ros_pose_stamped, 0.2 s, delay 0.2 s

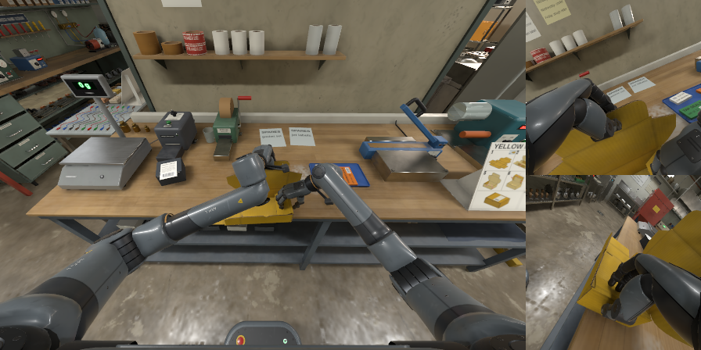R 548 -105 921, 1 11 -99, 5 99 11, 34, tips 17 21 123, 26 72 124, 6 72 124, -15 69 121. L 616 -34 1092, 33 -30 -89, -94 -4 -34, 0, tips 17 -38 123, 24 -51 124, 6 -50 123, -13 -50 120. Base. Head 0 46. Camera 129 1 1535, 70 0 -72, 0 -100 0
right_pose: {position: {x: 0.5481, y: -0.1054, z: 0.9209}, orientation: {x: 0.027, y: 0.998, z: 0.057, w: 0.006}}
right_gripper: {position: 0.0341}
right_thumb: {thumb_x: 0.0172, thumb_y: 0.0212, thumb_z: 0.1231}
right_index: {index_x: 0.0258, index_y: 0.0719, index_z: 0.1242}
right_middle: {middle_x: 0.0056, middle_y: 0.0717, middle_z: 0.1243}
right_ring: {ring_x: -0.0145, ring_y: 0.0688, ring_z: 0.1213}
left_pose: {position: {x: 0.6157, y: -0.0335, z: 1.0918}, orientation: {x: -0.683, y: 0.693, z: -0.231, w: 0.012}}
left_gripper: {position: 0.0000}
left_thumb: {thumb_x: 0.0172, thumb_y: -0.0376, thumb_z: 0.1227}
left_index: {index_x: 0.0238, index_y: -0.0509, index_z: 0.1244}
left_middle: {middle_x: 0.0056, middle_y: -0.0500, middle_z: 0.1226}
left_ring: {ring_x: -0.0128, ring_y: -0.0497, ring_z: 0.1198}
base: {forward: 0.0000, left: 0.0000, turn_left: 0.000}
head: {pan: 0.001, tilt: 0.800}

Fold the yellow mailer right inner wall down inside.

right_pose: {position: {x: 0.5483, y: -0.1073, z: 0.9175}, orientation: {x: 0.027, y: 0.998, z: 0.053, w: 0.001}}
right_gripper: {position: 0.0506}
right_thumb: {thumb_x: 0.0172, thumb_y: 0.0142, thumb_z: 0.1231}
right_index: {index_x: 0.0268, index_y: 0.0789, index_z: 0.1242}
right_middle: {middle_x: 0.0056, middle_y: 0.0824, middle_z: 0.1246}
right_ring: {ring_x: -0.0161, ring_y: 0.0809, ring_z: 0.1204}
left_pose: {position: {x: 0.6160, y: -0.0341, z: 1.0844}, orientation: {x: -0.687, y: 0.691, z: -0.226, w: 0.010}}
left_thumb: {thumb_x: 0.0242, thumb_y: -0.0729, thumb_z: 0.1035}
left_index: {index_x: 0.0219, index_y: -0.0328, index_z: 0.1157}
left_middle: {middle_x: 0.0056, middle_y: -0.0350, middle_z: 0.1131}
left_ring: {ring_x: -0.0126, ring_y: -0.0441, ring_z: 0.1167}
